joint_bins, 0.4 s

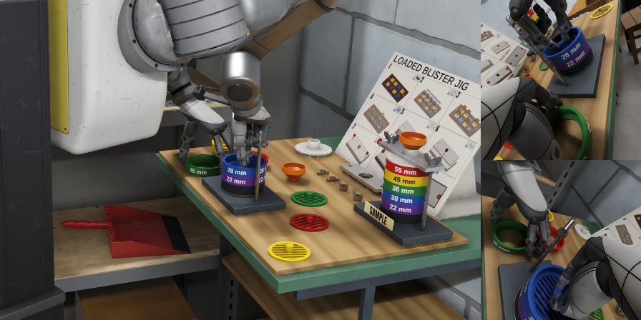R joints 101 22 -112 105 -136 52 -72, 522 62 97, 0 1 -100, 92 38 0, 1, tips 16 37 134, 17 61 136, 7 48 68, -11 47 60. L joints 28 54 -44 111 72 -56 -25, 555 219 37, 1 0 -100, -33 95 0, 104, tips 9 10 133, 25 -110 136, 6 -111 135, -11 -112 131. Torso joints 821. Base. Camera -668 -1013 685, 69 63 -34, 69 -72 6

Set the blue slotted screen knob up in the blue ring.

128 128 128 128 128 128 128 0 127 118 132 126 139 133 128 128 128 128 128 128 128 128 128 128 128 128 128 233 129 123 129 128 130 128 128 131 128 128 132 128 128 128 128 128
